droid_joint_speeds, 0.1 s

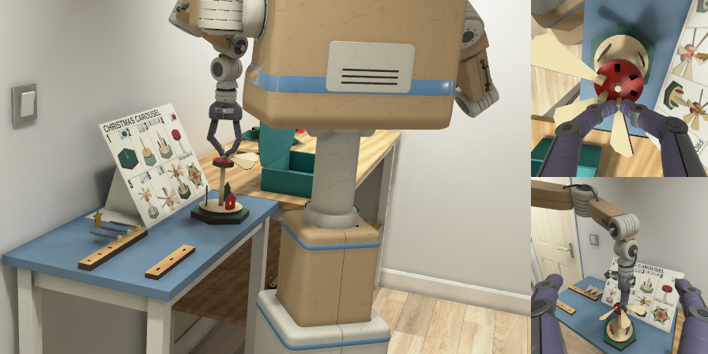R joints 31 38 -14 104 -65 26 139, 400 -113 1252, 12 99 -7, 99 -12 -2, 126, tips 0 -74 146, 0 74 147. L joints 87 5 -116 62 -62 10 36, 459 137 984, 2 -4 -100, 41 91 -3, 0, tips 0 8 145, 0 -8 145. Torso joints 681. Base. Camera -1459 659 1467, 91 -31 -27, -30 -95 7

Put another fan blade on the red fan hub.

[0.00, 0.00, 0.00, 0.00, 0.00, 0.00, 0.00, 0.00, 0.000, 0.000, 0.000, 0.000, 0.000, 0.000, 0.04, -0.06, -0.15, -0.02, 0.09, 0.14, -0.56, 1.00, 0.000, 0.000, 0.000, 0.000, 0.000, 0.000, 0.000, 0.000, 0.000, 0.00]
